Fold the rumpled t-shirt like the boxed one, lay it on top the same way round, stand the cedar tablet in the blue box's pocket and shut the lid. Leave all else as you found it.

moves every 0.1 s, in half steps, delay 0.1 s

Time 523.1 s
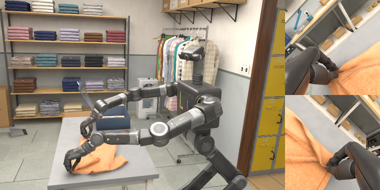C514 R412666610505600501404505471000t516541625i522551626m507550625r488547622l473549609e488606672 L412667519480598498597520513000t515461625i522448626m508448626r488453622l473451609e523615518

R506496501t500504496i499504499m498508499r499513501l498516501 L498496500t501494496i499498498m498494498r499485501l498484501
R508496502t500484500i501517501m499520501r499522500l499522500 L498496500t500515500i499484500m498487499r499478500l499480500
R508496502t501480500i503516499m499519501r501515500 L498494500t500520500i498482499m499481500r500484500l501485500
R508496500t500480501i502516499m499514500r501509499l501509499 L498494500t500521501i498483499r501491499l501492499
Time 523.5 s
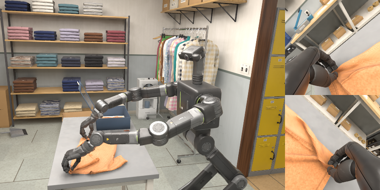C514 R412666610505600501404505471013t515535623i520562626m505563625r487564622l471567610e488606673 L411667518480598497597520514011t515465624i522439626m505439624r486436622l471434610e523614519

R508496500t500492501i500506499m499505500r500505499l501504499 L498492500i499493500m499493501r501495499l501494499
R508496502m500501500 L498494500i499499500
R508496502r500503500 L499494498r500498500
hold
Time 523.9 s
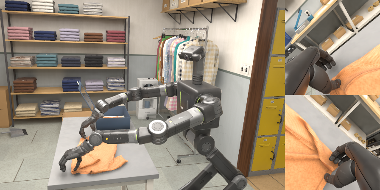C514 R413665610505600501404505471035t515522625i521571625m504572625r487571621l472573609e488606674 L410667518480598497597520514037t515480624i521428625m504429626r487429621l472427609e522613521

L502496500t500498500
R502498500 Lt500497500
hold
hold
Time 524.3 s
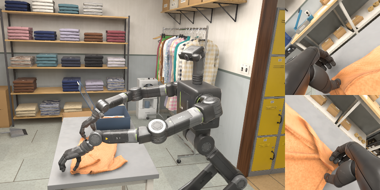C514 R414665610505600501404505471034t515522625i521571625m504571625r488571622l472573609e488606675 L410666518480598497597520514035t515479624i521429625m504429626r487428621l472426609e521613522

hold
hold
L506498499
hold
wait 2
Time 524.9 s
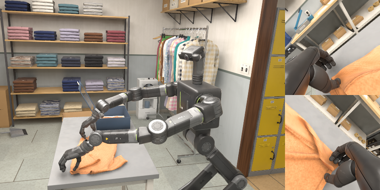C514 R414665610505600501404505471034t515522625i521571625m504571625r488571622l472573609e488606675 L410667518480598497597520514034t515478624i521429625m504429626r487428621l472426609e521613521

R502488500 L504488501
R502478500e496484499 L504478501
R502468500 L504470501
R504468501 L504468499
R504468499 L504468499
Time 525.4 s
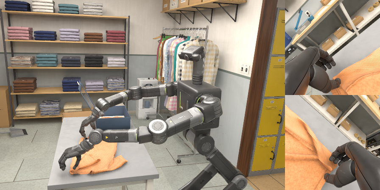C514 R413662611505600501404505471034t515522625i521571625m504571625r488571622l472573609e488604675 L410664518480598497597520514034t515478624i521429625m504429626r487428621l472426609e522612520

R502468499 L504468501
R502468499 L503468503
R502470500 L504468501
R504472501 L504470499
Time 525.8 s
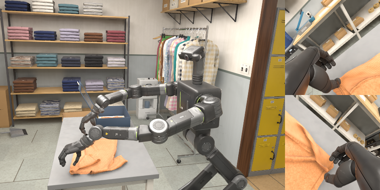C514 R414657610505600501404505471034t515522625i521571625m504571625r488571622l472573609e488601676 L410658518480598497597520514034t515478624i521429625m504429626r487428621l472426609e522611518

R504474501 L506470499500502498500
R510476502500498502500 L516470504501502496500e502484484
R517476504 L527468507502502492500
R529476507499498504500 L547470512500502490500
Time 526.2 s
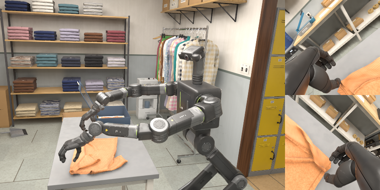C514 R414652610505600501404505471034t515522625i521571625m504571625r488571622l472573609e488599677 L411653518481598498597519513034t515478624i521429625m504429626r487428621l472426609e523608515

R539476508 L564470516500502490500
R550480512500498502500 L582472518500502490500
R557480512500496502500 L592472521502502490500
R563482513e516490545 L599474524503504488500e551498436
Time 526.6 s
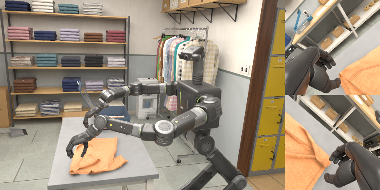C514 R421648612503600501405503470034t515522625i521571625m504571625r488571622l472573609e489598684 L422648521487599498598513512034t515478624i521429625m504429626r487428621l472426609e529608505

R565484514500498502500e516490543 L602478527503504488500
R565488514500498502500e517492541 L604480530501504488500
R563490513500496502500 L600484529501502488500
R557494512 L590490528500502490500
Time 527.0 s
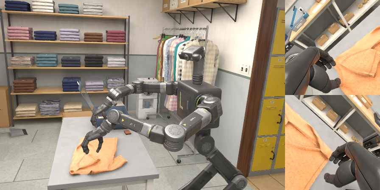C514 R432645615501600501405501468034t515522625i521571625m504571625r488571622l472573609e493597693 L441643526494600499599506510034t515478624i521429625m504429626r487428621l472426609e539608493

R553494511500498502500 L580494526502502492500
R549498510 L574498526501504494500
R547500510 L570500526
R545502509 L565502528500504498500
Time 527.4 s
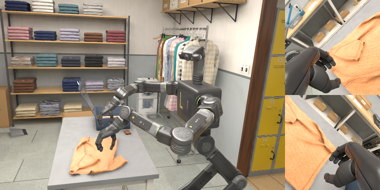C514 R442645617499600500406499466034t515522625i521571625m504571625r488571622l472573609e496597699 L457642531499600500600501509034t515478624i521429625m504429626r487428621l472426609e546609487

R541502508 L561502527
R541504508 L559504527
R539506508 L555504526500502500500
R539508508 L553508527500504498500e517500490
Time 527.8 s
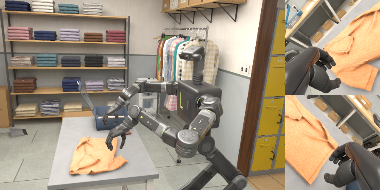C514 R451645618499600500406499466034t515522625i521571625m504571625r488571622l472573609e498598703 L469643536499600500600501507034t515478624i521429625m504429626r487428621l472426609e551610484

R537510507 L551510527
R535510507e509498515 L547508526
R533510506 L543510525500502500500
R532510506 L539512524
